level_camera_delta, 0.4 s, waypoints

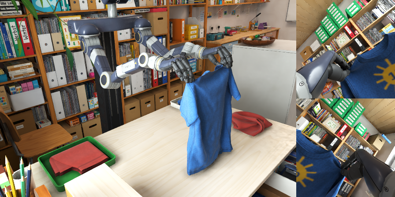R 152 273 834, 51 63 -59, 41 -78 -48, 0, tips 16 34 124, 21 48 125, 6 46 125, -12 47 122, -28 49 109. L 342 272 998, 51 63 -58, -41 78 48, 0, tips 15 -37 124, 22 -51 126, 5 -50 126, -12 -47 122, -27 -48 109. Base. Camera 717, -2 38 92, 100 5 0

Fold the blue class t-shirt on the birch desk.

R457524550503499503501t503532486i498482491m499492495r500500500l500500500 L456525550503500503500t504469485i498521490m500510495r500500500l500500500 B500500500
